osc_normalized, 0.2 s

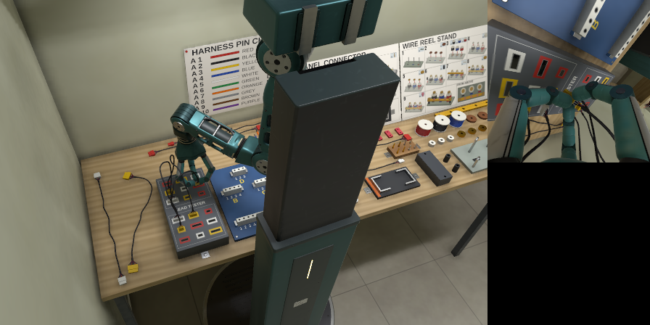R 222 188 874, -49 0 -87, -87 7 49, 8, tips 0 -4 129, 12 7 137, -16 9 137. Base. Camera -611 385 1924, 61 -26 -75, -37 -93 2

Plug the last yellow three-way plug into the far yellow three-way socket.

[-0.028, 0.092, -0.042, 0.000, 0.000, 0.000, 0.99, 0.000, 0.000, 0.000, 0.000, 0.000, 0.000, 0.000, 0.000, 0.000, 0.000, 0.000, 0.000]
